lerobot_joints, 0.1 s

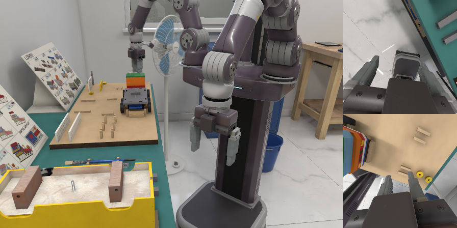R joints 92 20 30 96 1 35 -80, 48 -565 128, 1 1 -100, -22 -98 -1, 38. L joints 0 40 14 82 0 44 0, 524 184 125, 0 0 -100, 0 -100 0, 94. Torso joints 708. Base. Camera 1049 458 483, -72 -57 -40, -62 79 1
{"right_j1.pos": 92.3, "right_j2.pos": 19.6, "right_j3.pos": 30.2, "right_j4.pos": 95.9, "right_j5.pos": 0.8, "right_j6.pos": 34.8, "right_j7.pos": -80.4, "right_grip.pos": 40, "left_j1.pos": -0.5, "left_j2.pos": 39.6, "left_j3.pos": 14.5, "left_j4.pos": 81.9, "left_j5.pos": 0.0, "left_j6.pos": 44.2, "left_j7.pos": 0.5, "left_grip.pos": 100, "t1.pos": 707.8, "forward.pos": 0.0, "left.pos": 0.0, "turn_left.pos": 0.0}

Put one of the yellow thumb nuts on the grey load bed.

{"right_j1.pos": 96.1, "right_j2.pos": 26.9, "right_j3.pos": 30.0, "right_j4.pos": 89.6, "right_j5.pos": -0.1, "right_j6.pos": 33.2, "right_j7.pos": -93.0, "right_grip.pos": 40, "left_j1.pos": -0.5, "left_j2.pos": 39.5, "left_j3.pos": 14.5, "left_j4.pos": 81.9, "left_j5.pos": 0.0, "left_j6.pos": 44.1, "left_j7.pos": 0.5, "left_grip.pos": 100, "t1.pos": 707.8, "forward.pos": 0.0, "left.pos": -0.1, "turn_left.pos": 0.0}
